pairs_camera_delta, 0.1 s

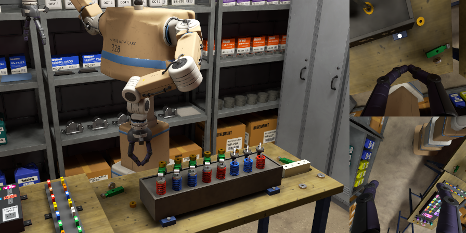R -618 -339 1589, 0 93 36, 78 23 -59, 126, tips 0 -74 146, 0 74 147. L -132 177 1394, 0 93 36, -98 7 -19, 0, tips 0 7 146, 0 -6 147. Base. Camera 1582, 0 -93 -35

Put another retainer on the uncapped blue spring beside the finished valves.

R: position x=+0 y=+0 z=+0 | L: position x=-13 y=+9 z=+4 rotation rx=+0.0 ry=+5.5 rz=+2.1 thumb thumb_x=+0 thumb_y=+5 thumb_z=+0 index index_x=+0 index_y=-4 index_z=-1 | base forward=+0 left=+0 turn_left=+0.0
